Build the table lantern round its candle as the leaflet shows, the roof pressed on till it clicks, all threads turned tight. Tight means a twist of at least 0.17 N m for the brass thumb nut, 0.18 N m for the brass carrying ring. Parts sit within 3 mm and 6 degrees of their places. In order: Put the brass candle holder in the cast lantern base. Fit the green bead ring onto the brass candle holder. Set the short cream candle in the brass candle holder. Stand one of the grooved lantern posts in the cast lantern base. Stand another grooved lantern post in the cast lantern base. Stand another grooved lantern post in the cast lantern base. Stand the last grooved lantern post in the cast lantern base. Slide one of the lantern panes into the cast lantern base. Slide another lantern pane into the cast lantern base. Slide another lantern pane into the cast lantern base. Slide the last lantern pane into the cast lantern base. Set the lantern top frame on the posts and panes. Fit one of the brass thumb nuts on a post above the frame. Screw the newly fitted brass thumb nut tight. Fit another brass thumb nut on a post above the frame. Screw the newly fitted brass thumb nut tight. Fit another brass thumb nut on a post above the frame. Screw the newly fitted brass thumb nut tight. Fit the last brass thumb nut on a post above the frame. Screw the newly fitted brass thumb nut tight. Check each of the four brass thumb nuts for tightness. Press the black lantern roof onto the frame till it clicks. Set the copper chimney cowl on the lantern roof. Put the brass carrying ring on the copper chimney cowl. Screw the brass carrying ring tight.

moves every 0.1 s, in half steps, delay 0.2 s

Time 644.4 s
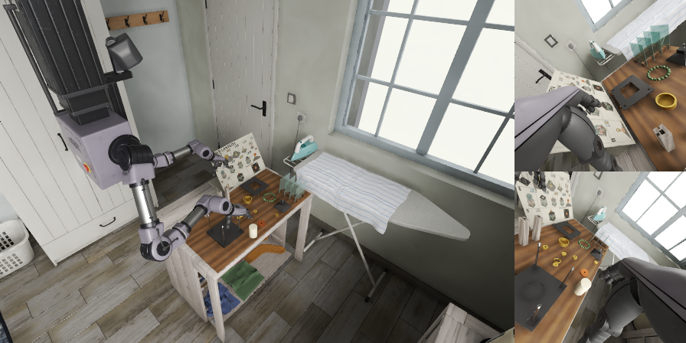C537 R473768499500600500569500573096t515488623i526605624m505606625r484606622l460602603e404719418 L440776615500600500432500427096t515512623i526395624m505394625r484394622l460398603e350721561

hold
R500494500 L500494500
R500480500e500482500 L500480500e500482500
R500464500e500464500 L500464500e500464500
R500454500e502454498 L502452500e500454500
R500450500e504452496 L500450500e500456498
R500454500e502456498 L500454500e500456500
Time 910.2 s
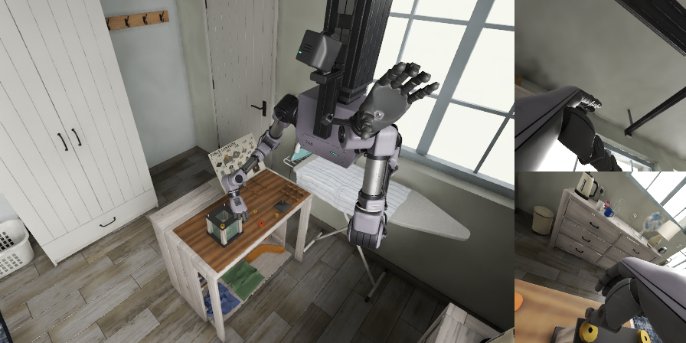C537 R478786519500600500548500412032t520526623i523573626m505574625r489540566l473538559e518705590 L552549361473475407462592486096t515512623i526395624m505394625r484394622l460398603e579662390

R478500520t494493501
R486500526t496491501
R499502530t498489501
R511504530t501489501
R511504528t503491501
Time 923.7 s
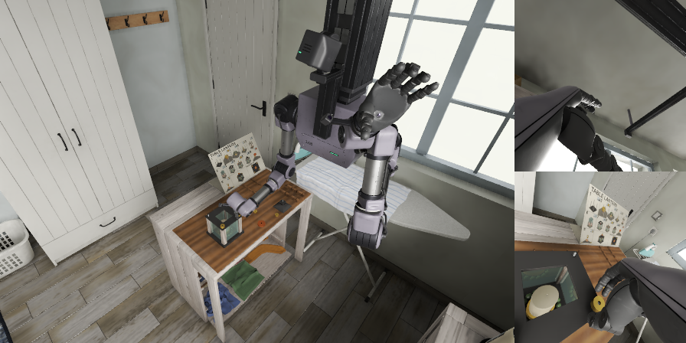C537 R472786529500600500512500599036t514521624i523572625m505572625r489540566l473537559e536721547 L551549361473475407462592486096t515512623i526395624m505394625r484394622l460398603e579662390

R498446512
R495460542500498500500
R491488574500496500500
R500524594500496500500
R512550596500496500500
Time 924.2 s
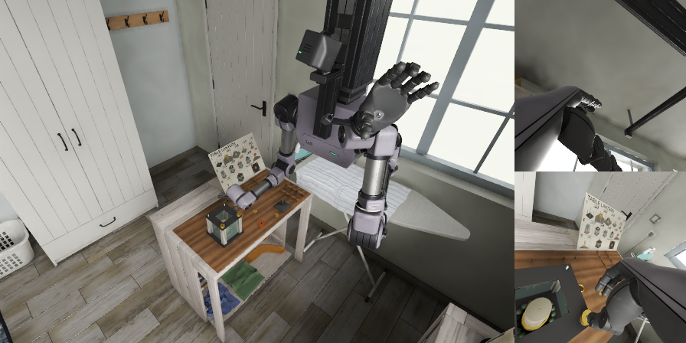C537 R472776535500600500511500599036t514521624i523572625m505572625r489540566l473537559e536721552 L551549361472475407462591486096t515512623i526395624m505394625r484394622l460398603e579662390

R534562587500496500500
R554562583500496500500
R571560573
R579558563500498500500
R575568551500496500500
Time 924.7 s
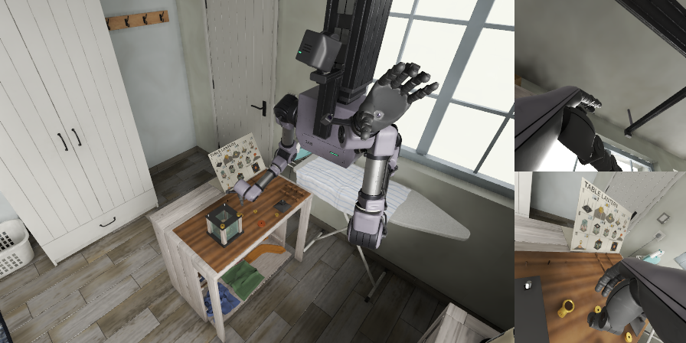C537 R480790558500600500508500600036t514521624i523572625m505572625r489540566l473537559e540715573 L551549361472475407462592486096t515512623i526395624m505394625r484394622l460398603e579662390

R563580543
R543582529
R522572516
R510554506
R504534500
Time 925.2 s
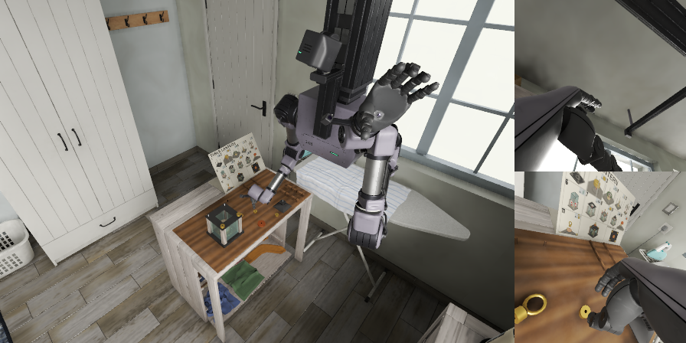C537 R495810570500600500506500600036t514521624i523572625m505572625r489540566l473537559e551712576 L552549361473475407462592486096t515512623i526395624m505394625r484394622l460398603e579662390

R500514500
hold
hold
hold
R498508500
R498516500
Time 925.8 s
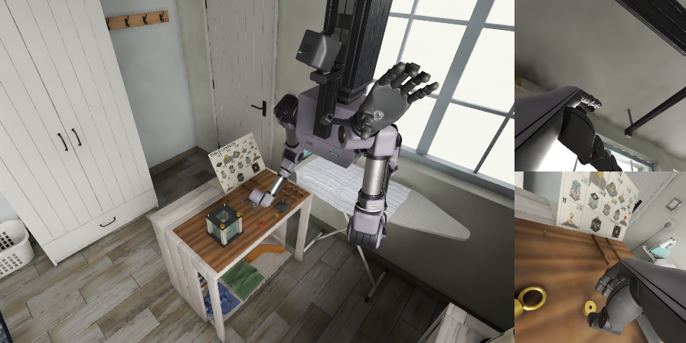C537 R496816570500600500506500600036t514521624i523572625m505572625r489540566l473537559e549714572 L551549361473475407462591486096t515512623i526395624m505394625r484394622l460398603e579662390

R498526498
R500532500
R500526500
R502516500
R502508500
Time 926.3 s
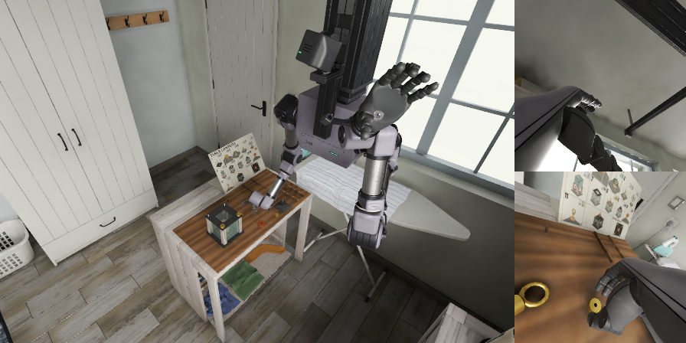C537 R496821570500600500506500600036t514521624i523572625m505572625r489540566l473537559e547716569 L551549361473475407462592486096t515512623i526395624m505394625r484394622l460398603e579662390

hold
hold
R500500500
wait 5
R502500500
hold
hold
hold
Rt501503500i500497500m500497500
Rt501505500i500496500m500496500
Ri500496500m500496500
Rt500504500i500496500m500496500
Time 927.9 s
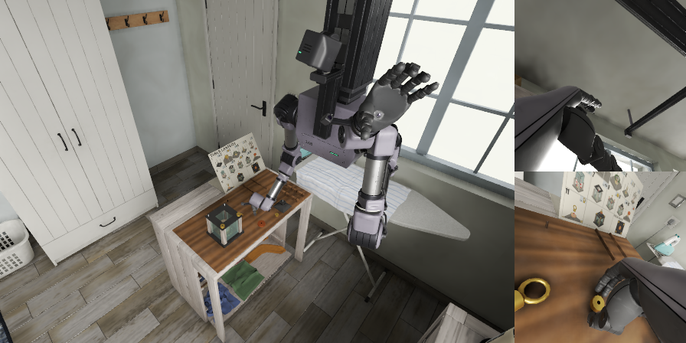C537 R496823570500600500506500600035t515521624i523572625m505572625r489540566l473537559e546716567 L551549361473475407462592486096t515512623i526395624m505394625r484394622l460398603e579662390

Rt500504500i500496500m500496500
Ri500496500m500496500
Rt500504500i500496500m500496500
Rt500504500i500496500m500496500
Rt500499500i500498500m500496500
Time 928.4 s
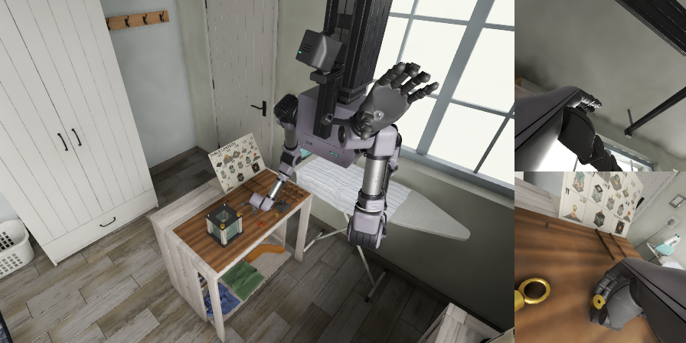C537 R496823570500600500506500600022t515528624i522565625m505565625r489540566l473537559e546716567 L551549361473475407462591486096t515512623i526395624m505394625r484394622l460398603e579662390

Rt500503499m500499499
R500502500t501512496i500495498m500496498r500500498l500500499
Rt502521493i499492497m500493496r500500497l500500497
R500492500t502522493i499491497m500491497
R500480500t502520494i499491497m500491496r500500497
R500456502500498500500t502519494r500500497l500500498
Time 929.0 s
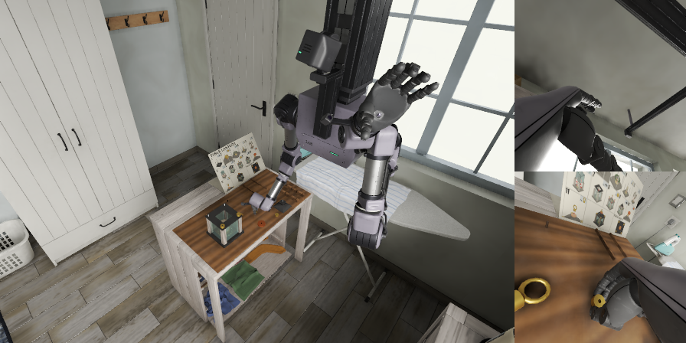C537 R496824570500600500506500600017t515531623i522562625m505563625r489540564l473538557e546717567 L551549361473475407462591486096t515512623i526395624m505394625r484394622l460398603e579662390

R498428500t502518494i499490497m500490496l500500498
R492406496500486500500r500500497l500500498
R480390488500466500500l500501498
R470398481500444500500r500501497l500501498
R460422475500428500500
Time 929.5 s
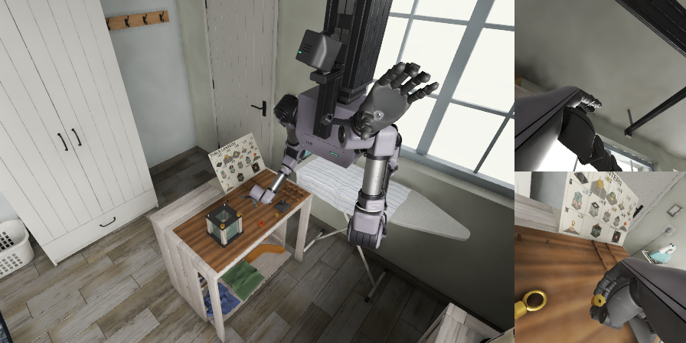C537 R495806569500600500499500600016t515531624i522562625m505563625r489540559l473537554e552712576 L551549361472475407462591486096t515512623i526395624m505394625r484394622l460398603e579662390

R455450471500418500500
R455472471500416502500r500501499l500501499
R455482471500414502500
R453486469500412500500
R453486469500414500500r500501499l500501499
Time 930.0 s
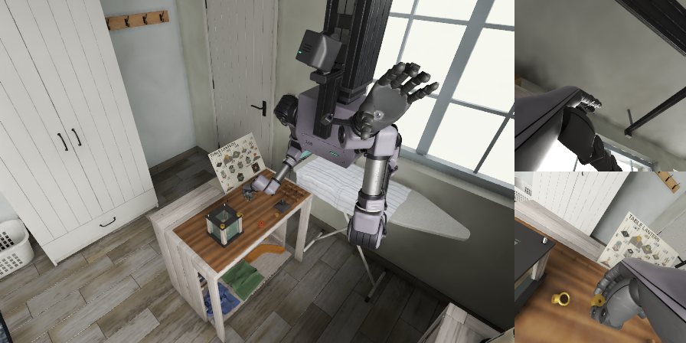C537 R485791562500600500436500577016t515531624i522562625m505563625r488541557l473539552e559705585 L551549361472475407462592486096t515512623i526395624m505394625r484394622l460398603e579662390

R453486471498416502500
R453486471498414502500
R453486471498412500500
R455486469498414500500
R453486469498414500500
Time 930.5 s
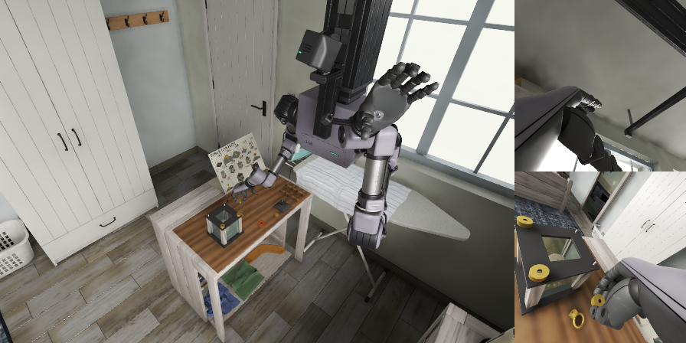C537 R472787555500600501400500510016t515531624i522562625m505563625r488542556l472540551e552699597 L551549361473475407462592486096t515512623i526395624m505394625r484394622l460398603e579662390

R453486471498416500500
R456486473498422500500
R458486473500426500500
R458486475500428500500
R464490477500432500500
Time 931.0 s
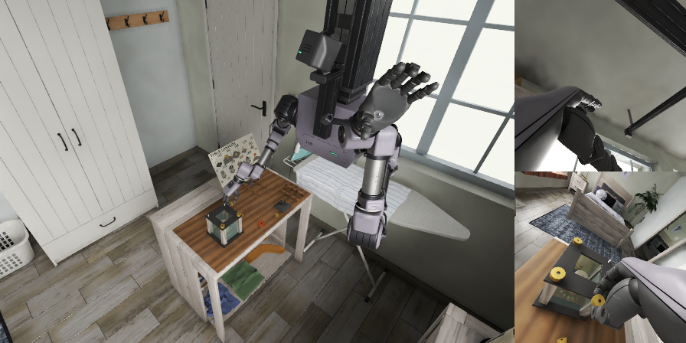C537 R461784547500600500421500439016t515531624i522562625m505563625r488542556l472540551e534692606 L552549361473475407462592486096t515512623i526395624m505394625r484394622l460398603e579662390

R462488477500432500500
R464490477500432498500
R462488477500428498500
R460486473500424498500
R455484471500420498500
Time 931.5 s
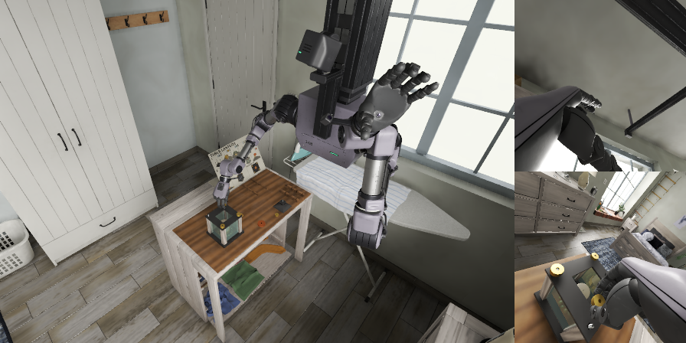C537 R451781541499600501472500404016t515531624i522562625m505563625r488542556l472540551e509686608 L551549361473475407462591486096t515512623i526395624m505394625r484394622l460398603e579662390

R453484467500414498500
R453484469500414498500
R455488471502416498500
R456492473502418498500
R460508475502424498500
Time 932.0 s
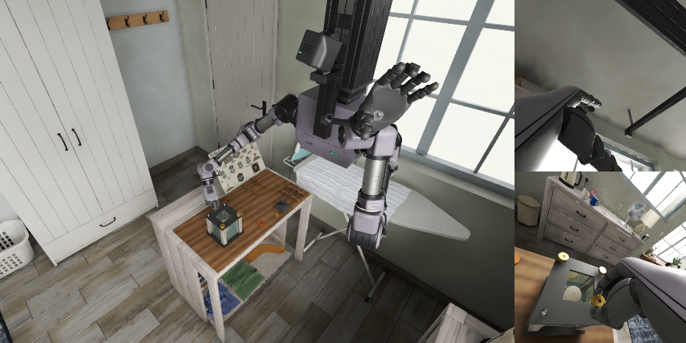C537 R440777533499600499545500411016t515531624i522562625m505563625r488542556l472540551e491693591 L551549361473475407462591486096t515512623i526395624m505394625r484394622l460398603e579662390

R468522477502436498500
R484528484504462498500
R496526494504484500500
R500518500
hold
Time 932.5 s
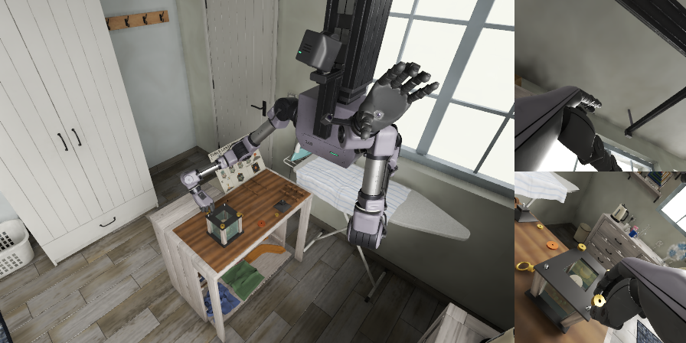C537 R431781527500600499584499445016t515531624i522562625m505563625r488542556l472540551e480701558 L551549361473475407462591486096t515512623i526395624m505394625r484394622l460398603e579662390

R500500500502500500500
hold
hold
hold
R498504502
R496508506502500498500
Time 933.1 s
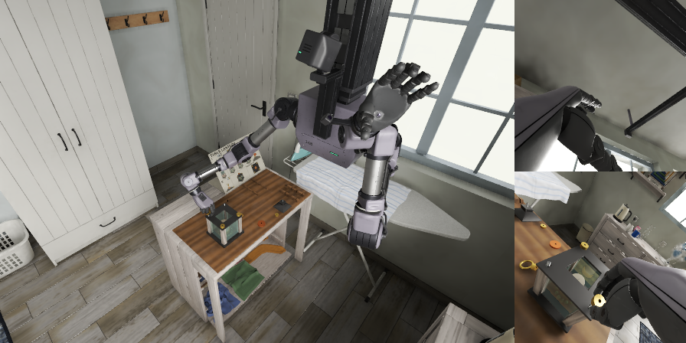C537 R431782527500600500584500446016t515531624i522562625m505563625r488542556l472540551e480701555 L551549361473475407462592486096t515512623i526395624m505394625r484394622l460398603e579662390

R496512504
R498512500
R500514500
R500512500
hold
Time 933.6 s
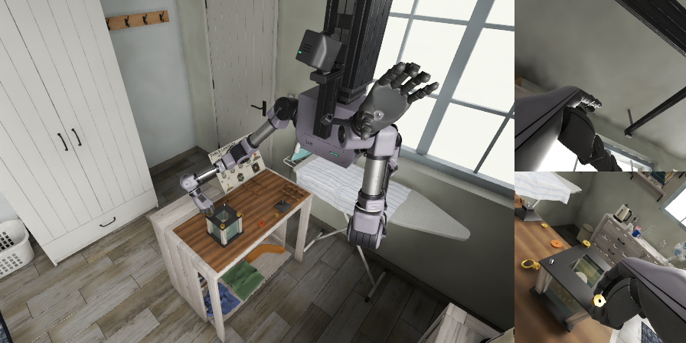C537 R431785528501600501584500446016t515531624i522562625m505563625r488542556l472540551e478701551 L551549361473475407462591486096t515512623i526395624m505394625r484394622l460398603e579662390

hold
hold
R500502500500528500500
R500504500500558502500
R502504502500586502500
R502502500500602502500
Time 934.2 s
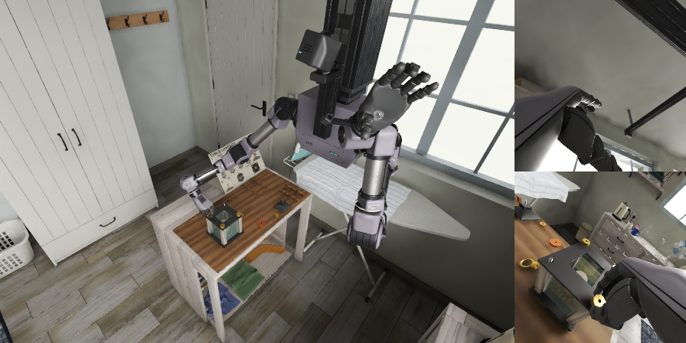C537 R431786528501600501580500440016t515531624i522562625m505563625r488542556l472540551e478701552 L551549361472475407462591486096t515512623i526395624m505394625r484394622l460398603e579662390

R502502500498604502500
R502502500498590502500
R502502500498556500500
R500502500498524500500
R500502500
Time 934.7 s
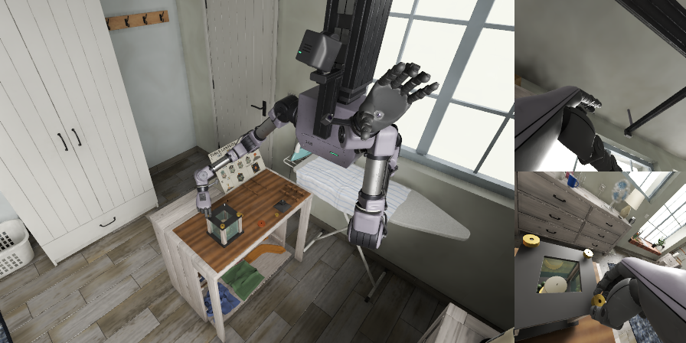C537 R431786528500600501511501401016t515531624i522562625m505563625r488542556l472540551e491701579 L551549361472475407462592486096t515512623i526395624m505394625r484394622l460398603e580662390

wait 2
Rt502509498i500495499m500495498
Rt500501500i500499500m500499500
Rt500499500i500501500m500501500
hold
Rt500500499i500501500m500501500
Rt500499500i500501500m500501500
Rt500495500i501506500m500505500
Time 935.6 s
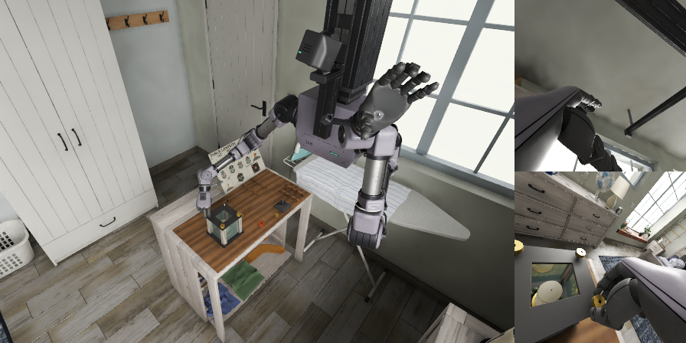C537 R431786528500600500500500400020t514529624i522563625m505564625r488542556l472540551e493700582 L551549361473475407462591486096t515512623i526395624m505394625r484394622l460398603e579662390

Rt500491500i501511500m500510500r500498505l500499504
Ri501509500r500499505
Rt501496500m500505500r500500506l500499504
Ri500501500r500499506l500499504
Rm500499500l500499504
hold
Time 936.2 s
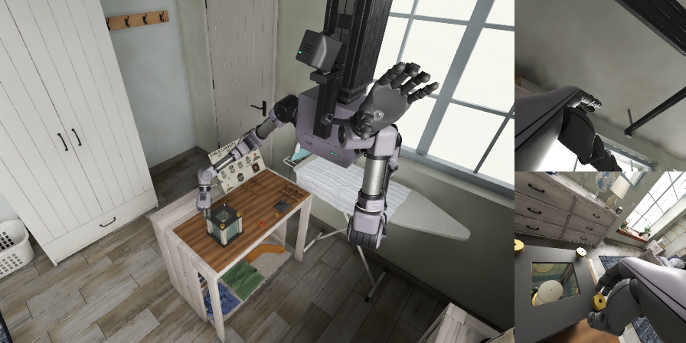C537 R431786528500600500500500400038t515521624i523573625m505574625r488541561l473539555e493700582 L551549361473475407462591486096t515512623i526395624m505394625r484394622l460398603e579662390

R500498498r500500501l500499502
R498498496r500500501
R498496494
R498496492
R500496494
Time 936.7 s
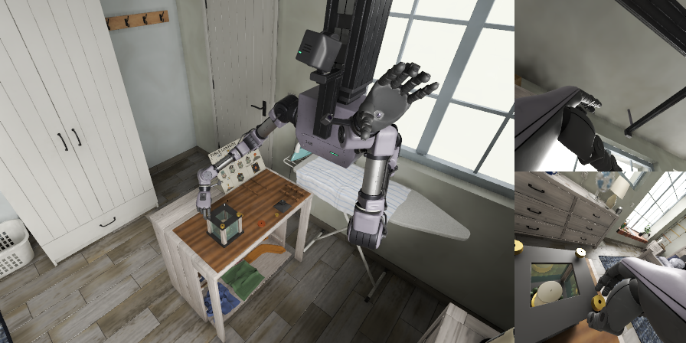C537 R431786527500600500500500400038t515521624i523574625m505573625r489540566l473538559e493701581 L551549361473475407462591486096t515512623i526395624m505394625r484394622l460398603e579662390

R500496492
R500498492
R506500488
R516500486
R520500482t500502500
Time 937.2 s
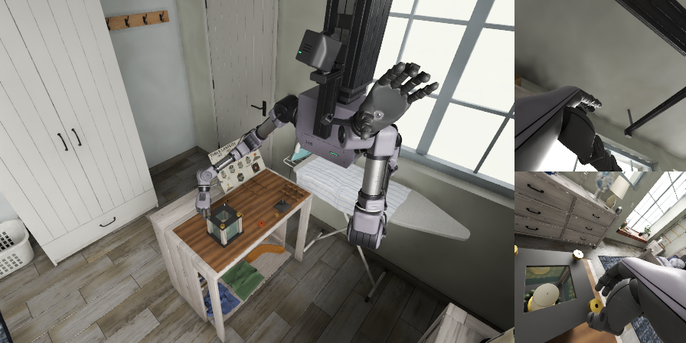C537 R431785525500600500500500400038t515520624i523574625m505573625r489540566l473537559e493701581 L551549361473475407462592486096t515512623i526395624m505394625r484394622l460398603e579662390

R516500478
R507500472t500505500
R499500470t500507500
R487500472t499508499
R478498480t498508499
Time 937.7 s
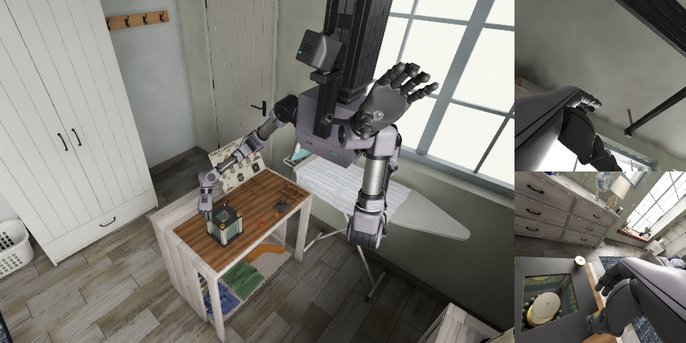C537 R435785521501600501500501400043t516515625i523574625m505573625r489540566l473537559e496703580 L551549361473475407462592486096t515512623i526395624m505394625r484394622l460398603e579662390

R470498491t496506499
R468498503t495502500
R474500514t496499500
R482502522t498497500
R492502526t499495501
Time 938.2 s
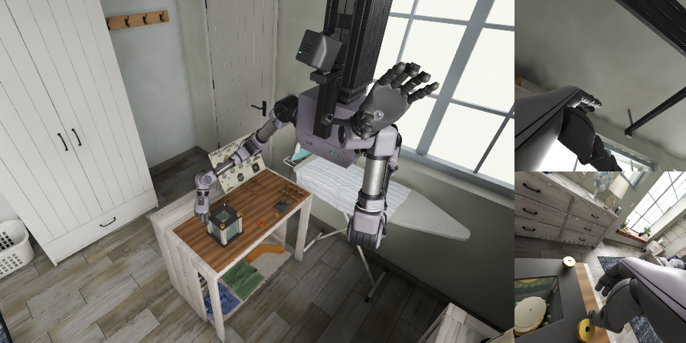C537 R430785517500600500500500400032t515526624i523574625m505573625r489540566l473537559e493704574 L552549361473475407462591486096t515512623i526395624m505394625r484394622l460398603e579662390

R504500526t500493501
R514502526t501491501
R522502520t503491501
R528504509t504492501
R532502497t505496501
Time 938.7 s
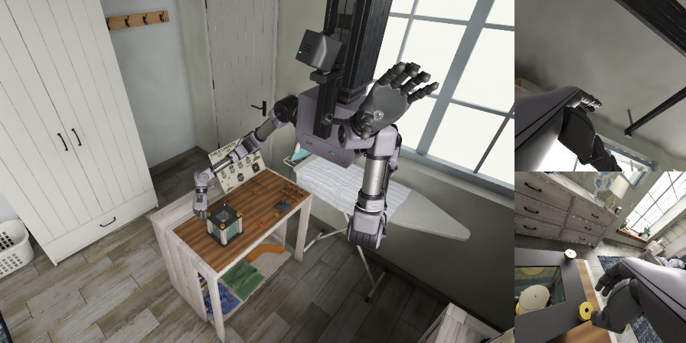C537 R428785523500600500501500400034t511524624i523574625m505573625r489540566l473537559e492702577 L551549361473475407462591486096t515512623i526395624m505394625r484394622l460398603e579662390

R528502487t505500501
R518500480t503502500
R506500474t502504500
R498500474t501505500
R488500476t499506499
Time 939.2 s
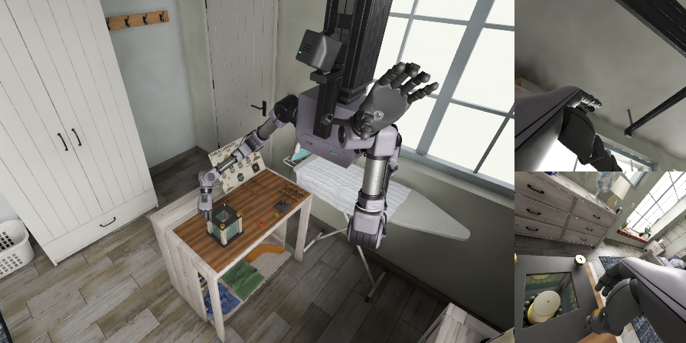C537 R434786522500600501500501400043t516515625i523574625m505573625r489540566l473537559e496703580 L552549361473475407462592486096t515512623i526395624m505394625r484394622l460398603e579662390

R480500480t498507499
R472498491t496507499
R468496503
R472498515t493500500
R480502522t494497500
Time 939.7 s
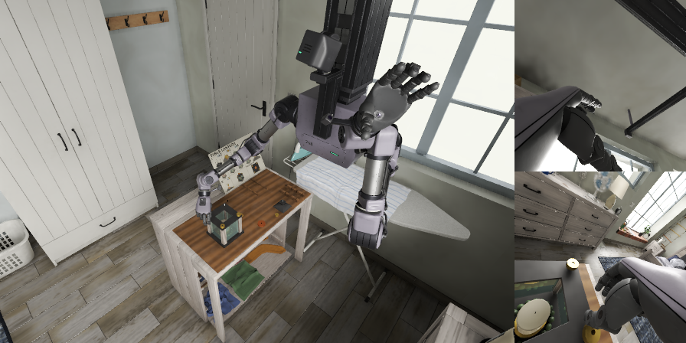C537 R432786517501600500500500400035t520523624i523574625m505573625r489540566l473537559e494705575 L552549361473475407462592486096t515512623i526395624m505394625r484394622l460398603e579662390

R491502528t495494501
R501502532t496492501
R513502528t499490501
R522502522t501490501
R528504511t503491501
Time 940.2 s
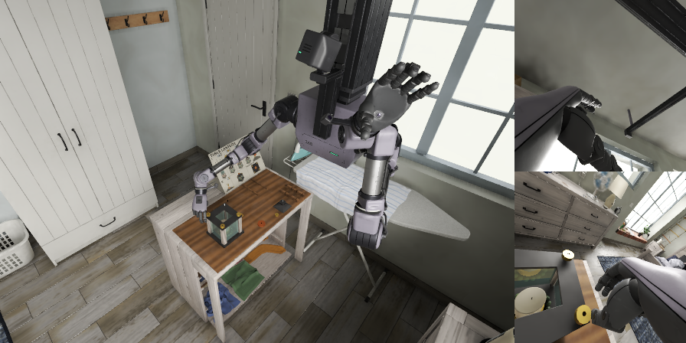C537 R427785521500600500500500400031t511527623i523574625m505573625r489540566l473537559e491703575 L551549361473475407462591486096t515512623i526395624m505394625r484394622l460398603e579662390

R532504499t506495501
R528502487t506499501
R516500482t505503500
R506500476t503505500
R498500474t501506500
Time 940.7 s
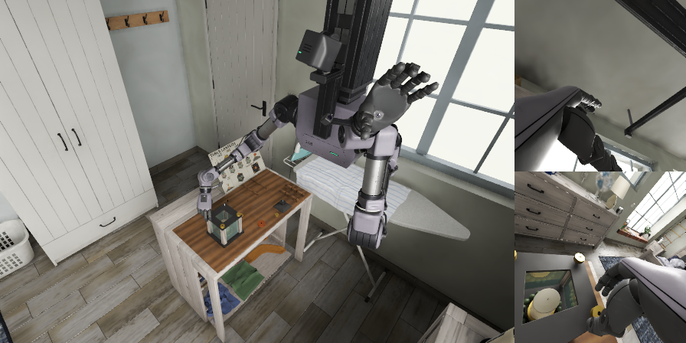C537 R434786523500600501500501400045t514513625i523574625m505573625r489540566l473537559e495702581 L551549361472475407462592486096t515512623i526395624m505394625r484394622l460398603e579662390

R488500476t500507499
R480500480t498509499
R472498491t496508499
R468498503
R472498515t494501500
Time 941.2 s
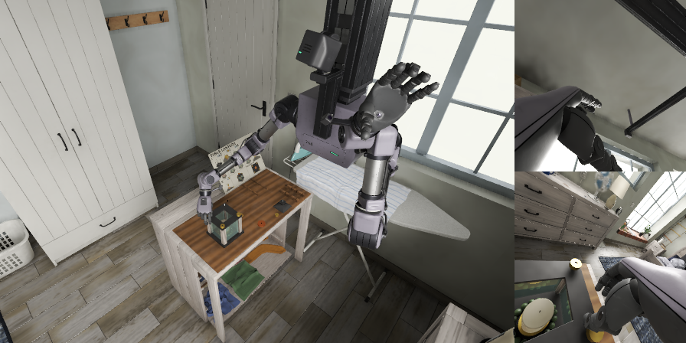C537 R433786517501600500500500400040t521519624i523574625m505573625r489540566l473537559e495705576 L552549361473475407462592486096t515512623i526395624m505394625r484394622l460398603e579662390

R480500524t494497500
R491502528t495494501
R501502532t497492501
R513502528t499490501
R522504524t501489501
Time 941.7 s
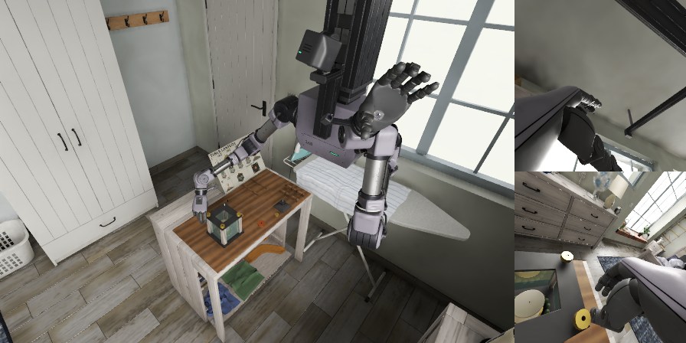C537 R427786520500600500500500400030t513529623i523574625m505573625r489540566l473537559e491703574 L551549361473475407462591486096t515512623i526395624m505394625r484394622l460398603e579662390

R524506522t504490501
R518506526t506494501
R506504522t506498501
Rt502503500
Rt501504500
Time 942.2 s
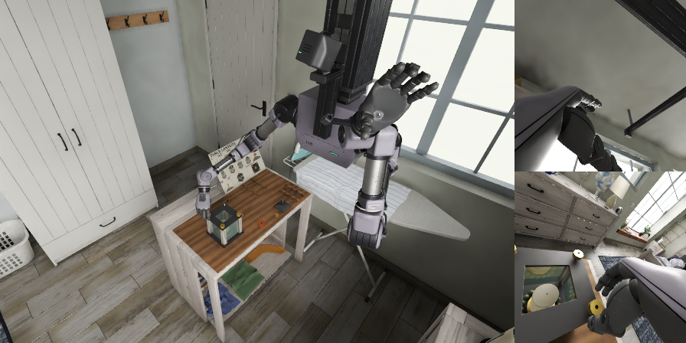C537 R431786526500600500500500400042t513516624i523574625m505573625r489540566l473537559e493701580 L551549361472475407462592486096t515512623i526395624m505394625r484394622l460398603e579662390

hold
Rt500503500
hold
hold
R500498492
R500496482
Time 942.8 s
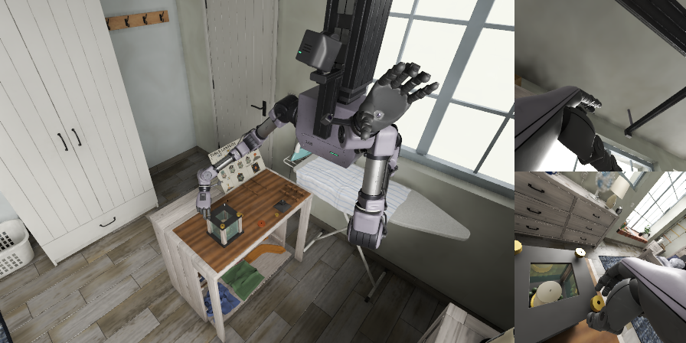C537 R431786527500600500500500400038t515520625i523574625m505573625r489540566l473537559e493701581 L551549361473475407462591486096t515512623i526395624m505394625r484394622l460398603e579662390

R510498480
R520500482
R522500480
R514500474498500500500
R501500472t501506499
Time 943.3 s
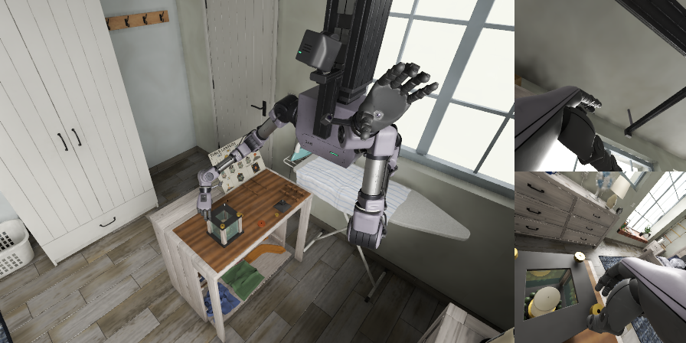C537 R433786524500600501500501400042t514517625i523574625m505573625r489540566l473537559e495702580 L551549361472475407462592486096t515512623i526395624m505394625r484394622l460398603e579662390

R493500470t500507499
R484500474t499508499
R474498484t497507499
R468496497t495504499
R472498509t494500500
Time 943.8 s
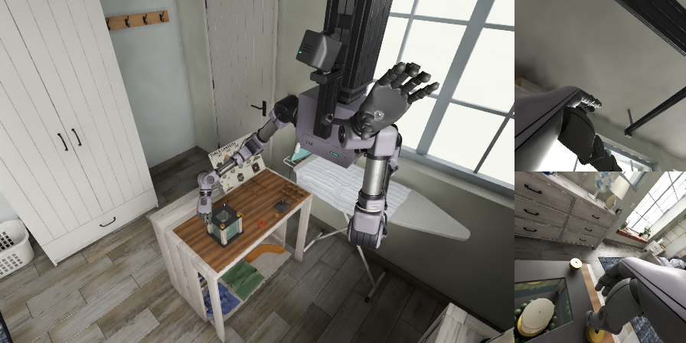C537 R433786517501600500500500400036t519523624i523574625m505573625r489540566l473537559e496705576 L552549361473475407462592486096t515512623i526395624m505394625r484394622l460398603e579662390

R478500518t496497500
R486502524t498495501
R497502528t499493501
R508502526t500493501
R520502522t501492501
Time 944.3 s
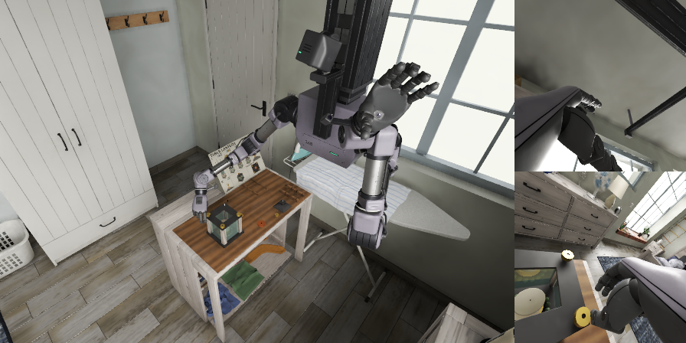C537 R427786520500600500501500400032t513526623i523574625m505573625r489540566l473537559e491703574 L551549361473475407462591486096t515512623i526395624m505394625r484394622l460398603e579662390

R526502516t503492501
R530504505t505495501
R528502491t506499501
R520500482
R514500476t503504500
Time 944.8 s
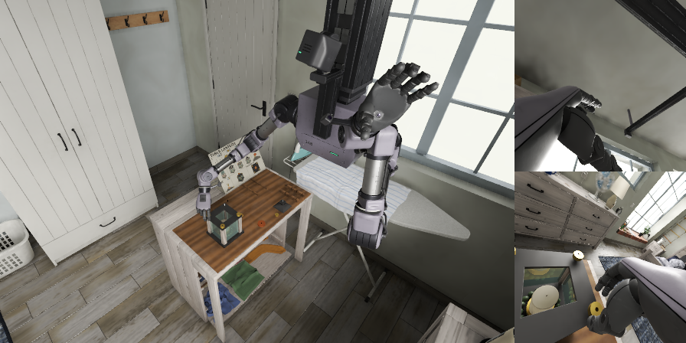C537 R432786524500600500501500400043t513516624i523574625m505573625r489540566l473537559e494702580 L551549361472475407462592486096t515512623i526395624m505394625r484394622l460398603e579662390

R502500474t501504500
R494500474t500506499
R482500478t499506499
R476498486t497505499
R470496495t494505499
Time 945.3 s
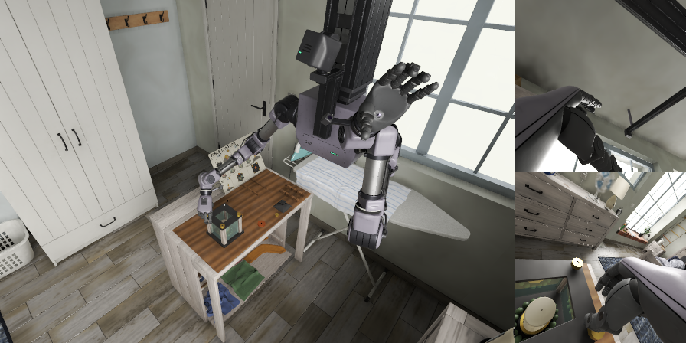C537 R434786518501600500500500400041t519517625i523574625m505573625r489540566l473537559e496704578 L552549361473475407462592486096t515512623i526395624m505394625r484394622l460398603e579662390

R468498507t493502500
R476500520t493498500
R486502526t495495501
R499502530t497494501
R509502530t499492501
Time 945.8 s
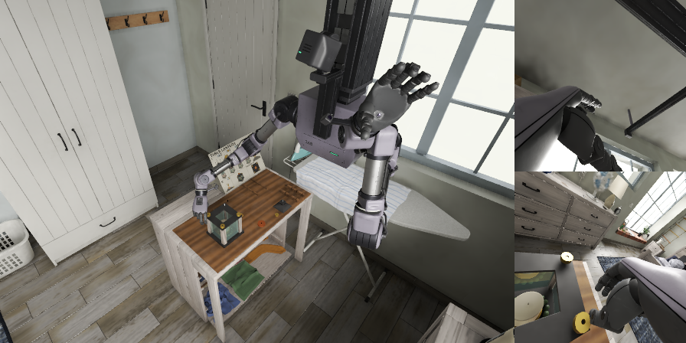C537 R428786519500600500500500400031t514527623i523574625m505573625r489540566l473537559e492704573 L551549361473475407462591486096t515512623i526395624m505394625r484394622l460398603e579662390

R518504526t501491501
R524504518t503492501
R520504520t505495501
R512504522t506498501
R502502516t503502500
